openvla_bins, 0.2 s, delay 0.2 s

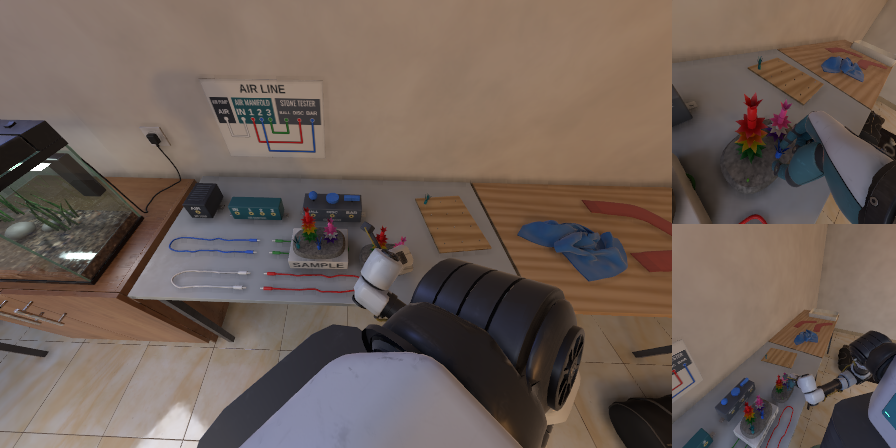R 162 112 711, -16 32 94, 91 -32 26, 11, tips 15 29 124, 15 66 126, 6 43 74, -10 40 66, -21 39 59. Base. Head -40 51. Camera 705, 0 -63 -78

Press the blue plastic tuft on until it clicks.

128 123 121 129 128 129 36 128 128 128 128 128 128 128 128 128 128 128 128 128 128 128 128 128 128 128 128
